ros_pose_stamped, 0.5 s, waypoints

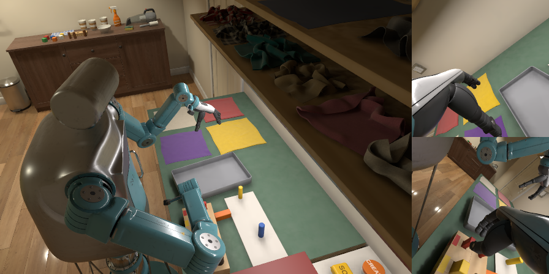R 307 45 107, 1 5 -100, 13 99 5, 23, tips 15 28 125, 21 66 125, 4 66 125. L 460 360 243, 0 -1 -100, -97 -26 0, 96, tips 15 12 123, 21 -106 124, 4 -106 125. Base. Camera 265 -756 1033, 13 79 -60, 98 -20 -6
right_pose: {position: {x: 0.3066, y: 0.0452, z: 0.1074}, orientation: {x: 0.063, y: 0.998, z: 0.026, w: 0.003}}
right_gripper: {position: 0.0231}
right_thumb: {thumb_x: 0.0153, thumb_y: 0.0279, thumb_z: 0.1247}
right_index: {index_x: 0.0213, index_y: 0.0660, index_z: 0.1255}
right_middle: {middle_x: 0.0044, middle_y: 0.0660, middle_z: 0.1252}
left_pose: {position: {x: 0.4597, y: 0.3599, z: 0.2429}, orientation: {x: 0.794, y: -0.608, z: 0.002, w: 0.002}}
left_gripper: {position: 0.0960}
left_thumb: {thumb_x: 0.0152, thumb_y: 0.0120, thumb_z: 0.1231}
left_index: {index_x: 0.0212, index_y: -0.1057, index_z: 0.1242}
left_middle: {middle_x: 0.0041, middle_y: -0.1062, middle_z: 0.1253}
base: {forward: 0.0000, left: 0.0000, turn_left: 0.000}

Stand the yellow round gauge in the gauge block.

right_pose: {position: {x: 0.3176, y: 0.0475, z: 0.1095}, orientation: {x: 0.080, y: 0.996, z: 0.026, w: 0.004}}
right_gripper: {position: 0.0349}
right_thumb: {thumb_x: 0.0153, thumb_y: 0.0199, thumb_z: 0.1247}
right_index: {index_x: 0.0214, index_y: 0.0730, index_z: 0.1255}
right_middle: {middle_x: 0.0044, middle_y: 0.0729, middle_z: 0.1252}
left_pose: {position: {x: 0.4595, y: 0.3596, z: 0.2430}, orientation: {x: 0.794, y: -0.608, z: 0.002, w: 0.002}}
